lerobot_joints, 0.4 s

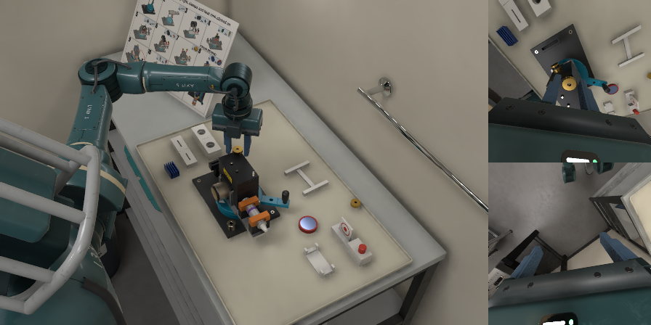R joints 131 48 -104 112 -58 96 -117, 371 -189 1167, 0 0 -100, 0 100 0, 110. L joints 68 98 -64 104 -86 93 86, 328 525 1015, 0 0 -100, 98 -19 0, 34. Torso joints 413. Base. Camera 363 -400 1935, -1 69 -72, 100 2 0
{"right_j1.pos": 131.5, "right_j2.pos": 47.7, "right_j3.pos": -103.6, "right_j4.pos": 112.0, "right_j5.pos": -58.1, "right_j6.pos": 96.3, "right_j7.pos": -117.2, "right_grip.pos": 100, "left_j1.pos": 68.0, "left_j2.pos": 98.4, "left_j3.pos": -64.2, "left_j4.pos": 103.8, "left_j5.pos": -85.9, "left_j6.pos": 93.1, "left_j7.pos": 85.6, "left_grip.pos": 31, "t1.pos": 412.5, "forward.pos": 0.0, "left.pos": 0.0, "turn_left.pos": 0.0}

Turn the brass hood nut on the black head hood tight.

{"right_j1.pos": 131.5, "right_j2.pos": 47.7, "right_j3.pos": -103.6, "right_j4.pos": 112.0, "right_j5.pos": -58.1, "right_j6.pos": 96.3, "right_j7.pos": -117.2, "right_grip.pos": 100, "left_j1.pos": 65.4, "left_j2.pos": 98.6, "left_j3.pos": -62.0, "left_j4.pos": 104.0, "left_j5.pos": -85.6, "left_j6.pos": 92.5, "left_j7.pos": 137.4, "left_grip.pos": 31, "t1.pos": 412.5, "forward.pos": 0.1, "left.pos": 0.0, "turn_left.pos": 0.0}
